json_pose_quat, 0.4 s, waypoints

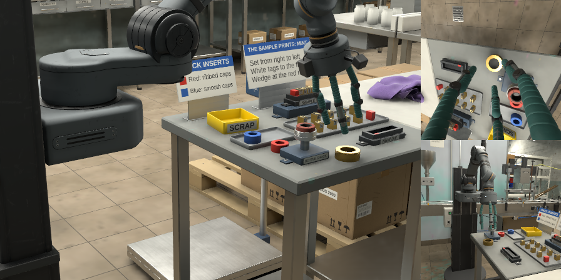R 696 -37 96, 31 -5 -95, -63 -76 -17, 72. Base. Camera -375 -1072 537, 53 79 -32, 83 -56 0
{"arm": {"position": [0.696, -0.037, 0.096], "rotation": [0.031, -0.924, 0.347, -0.158], "gripper": 0.072}, "base": [0.000, 0.000, 0.000]}

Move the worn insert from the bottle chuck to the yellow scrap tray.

{"arm": {"position": [0.642, -0.009, 0.119], "rotation": [0.104, -0.949, 0.149, -0.257]}}
